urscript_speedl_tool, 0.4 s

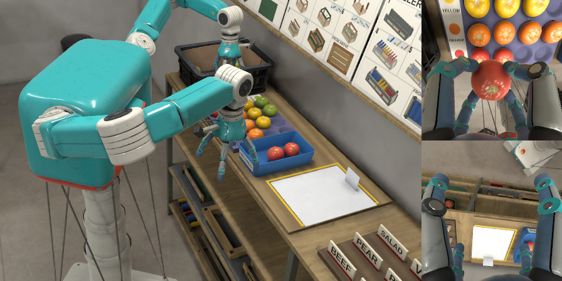R 72 726 970, 0 100 0, 23 0 97, 126, tips 0 -73 123, 72 0 123, 0 72 123, -72 0 123. L 100 811 1590, 4 99 -9, 92 -7 -38, 46, tips 0 28 123, 31 0 123, 0 -31 123, -31 0 123. Base. Camera 1011, 2 57 82, 100 -4 0

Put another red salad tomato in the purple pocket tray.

speedl(in_tool([0.000, 0.000, 0.000, 0.00, 0.00, 0.00]), a=5) # right
rq_move(0) # right
set_thumb([0.000, 0.000, 0.000]) # right
set_index([0.000, 0.000, 0.000]) # right
set_middle([0.000, 0.000, 0.000]) # right
set_ring([0.000, 0.000, 0.000]) # right
speedl(in_tool([-0.165, 0.085, 0.126, -0.02, 0.00, 0.00]), a=5) # left
rq_move(192) # left
set_thumb([0.000, 0.000, 0.000]) # left
set_index([0.000, 0.000, 0.000]) # left
set_middle([0.000, 0.000, 0.000]) # left
set_ring([0.000, 0.000, 0.000]) # left
set_base([0.000, 0.000, 0.000])
